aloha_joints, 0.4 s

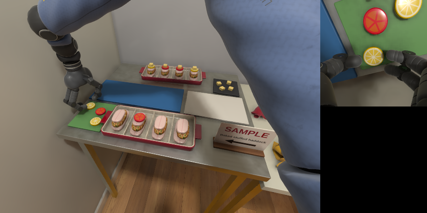R joints 123 -12 -116 87 -58 34 46, 674 304 32, 0 0 -100, -82 57 0, 43, tips 0 -33 159, 15 32 160, -15 32 160. Torso joints 532. Base. Head -2 41. Camera 140 -4 475, 75 -3 -66, -4 -100 0
[2.153, -0.202, -2.024, 1.525, -1.017, 0.591, 0.799, 0.28, 0.000, -0.033, 0.159, 0.015, 0.032, 0.160, -0.015, 0.032, 0.160, 0.532, 0.000, 0.000, 0.000, -0.040, 0.723]

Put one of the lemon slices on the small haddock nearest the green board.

[2.140, -0.218, -2.034, 1.528, -1.017, 0.554, 0.810, 0.28, 0.000, -0.033, 0.159, 0.015, 0.032, 0.160, -0.015, 0.032, 0.160, 0.532, 0.000, 0.000, 0.000, -0.040, 0.723]
